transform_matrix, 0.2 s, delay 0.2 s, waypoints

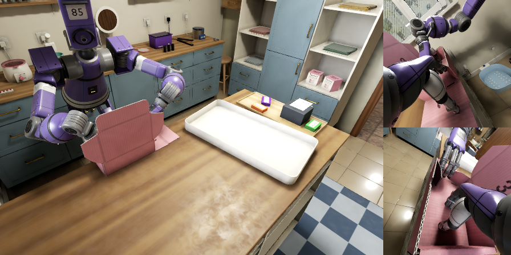R 589 -106 18, 1 0 -100, 27 96 0, 48, tips 15 13 125, 20 76 126, 4 75 126, -13 75 122. L 543 64 37, 1 -24 -97, -4 97 -24, 96, tips 15 11 123, 20 -104 125, 4 -106 125, -12 -107 121. Base. Camera 1333 -301 685, -62 51 -60, 62 78 3
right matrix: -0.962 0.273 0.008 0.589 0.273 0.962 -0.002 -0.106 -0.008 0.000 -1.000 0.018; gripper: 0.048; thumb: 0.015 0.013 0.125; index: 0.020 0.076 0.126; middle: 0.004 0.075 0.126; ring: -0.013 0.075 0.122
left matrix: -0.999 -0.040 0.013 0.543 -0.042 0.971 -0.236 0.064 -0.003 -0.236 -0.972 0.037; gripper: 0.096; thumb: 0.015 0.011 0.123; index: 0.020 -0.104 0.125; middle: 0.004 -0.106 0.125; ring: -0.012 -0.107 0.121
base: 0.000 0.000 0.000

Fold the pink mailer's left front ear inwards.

right matrix: -0.959 0.282 -0.001 0.589 0.282 0.959 0.004 -0.107 0.002 0.003 -1.000 0.009; gripper: 0.031; thumb: 0.015 0.023 0.124; index: 0.021 0.074 0.125; middle: 0.004 0.074 0.125; ring: -0.013 0.075 0.121
left matrix: -0.999 -0.039 0.013 0.540 -0.041 0.971 -0.237 0.059 -0.004 -0.237 -0.971 0.036; thumb: 0.015 0.012 0.123; index: 0.021 -0.107 0.124; middle: 0.004 -0.106 0.126
